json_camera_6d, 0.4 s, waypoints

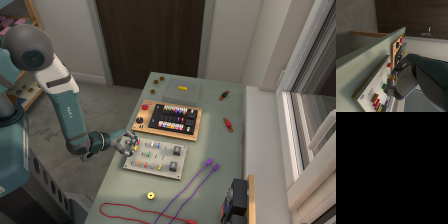R -122 143 950, 75 56 36, 21 -71 67, 6, tips 18 31 107, 18 60 108, 7 44 67. Base. Camera 1533, -1 -68 -73
{"arm": {"position": [-0.122, 0.143, 0.950], "rotation": [-0.626, 0.432, 0.650, 0.208, -0.711, 0.672], "gripper": 0.006, "thumb": [0.018, 0.031, 0.107], "index": [0.018, 0.060, 0.108], "middle": [0.007, 0.044, 0.067]}, "base": [0.000, 0.000, 0.000]}

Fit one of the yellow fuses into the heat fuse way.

{"arm": {"position": [-0.125, 0.147, 0.955], "rotation": [-0.626, 0.432, 0.650, 0.208, -0.711, 0.672], "gripper": 0.003, "thumb": [0.018, 0.033, 0.105], "index": [0.018, 0.057, 0.106], "middle": [0.007, 0.044, 0.067]}, "base": [0.000, 0.000, 0.000]}
